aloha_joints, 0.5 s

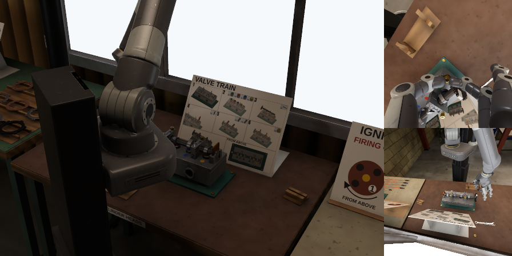R joints -38 42 35 119 -56 38 27, 229 432 169, 1 1 -100, 33 94 1, 6, tips 0 -17 158, 30 103 172, 0 12 160, -30 100 174. Torso joints 930. Base. Camera -316 -1042 1078, 41 76 -51, 88 -47 0
[-0.671, 0.738, 0.614, 2.078, -0.982, 0.661, 0.472, 0.04, 0.000, -0.017, 0.158, 0.030, 0.103, 0.172, 0.000, 0.012, 0.160, -0.030, 0.100, 0.174, 0.930, 0.000, 0.000, 0.000]

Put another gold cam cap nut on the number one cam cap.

[-0.379, 0.591, 0.704, 2.155, -0.857, 0.722, 0.219, 0.00, 0.000, -0.014, 0.156, 0.030, 0.096, 0.176, 0.000, 0.006, 0.157, -0.030, 0.094, 0.176, 0.930, 0.000, 0.000, 0.000]
